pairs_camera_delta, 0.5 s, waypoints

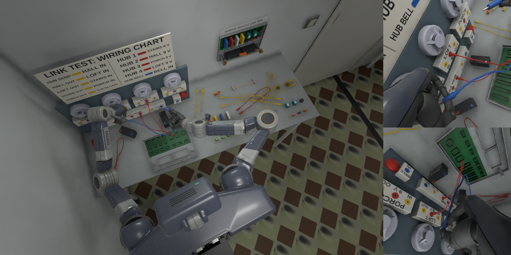R -110 -85 1271, -66 -70 29, -20 53 83, 0, tips 15 37 124, 16 54 126, 7 45 63, -10 42 57, -22 41 52. L -365 -42 1276, -2 51 86, -30 82 -49, 0, tips 20 -36 106, 19 -56 108, 6 -45 63, -10 -43 55, -22 -42 50. Base. Camera 1474, -3 -36 -93

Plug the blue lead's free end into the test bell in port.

R: position x=-17 y=+12 z=+55 rotation rx=-18.9 ry=-14.8 rz=+19.4 grip=+1 thumb thumb_x=+1 thumb_y=+9 thumb_z=-3 index index_x=+1 index_y=-9 index_z=-3 middle middle_x=+0 middle_y=+0 middle_z=+0 ring ring_x=+0 ring_y=+0 ring_z=+0 little little_x=+1 little_y=-1 little_z=+1 | L: position x=+4 y=+34 z=+93 rotation rx=+0.1 ry=+0.0 rz=+0.0 thumb thumb_x=+0 thumb_y=-12 thumb_z=-6 index index_x=+3 index_y=+11 index_z=-7 middle middle_x=+0 middle_y=+0 middle_z=+0 ring ring_x=+0 ring_y=+1 ring_z=+0 little little_x=+1 little_y=+0 little_z=+0 | base forward=+0 left=+0 turn_left=+0.0
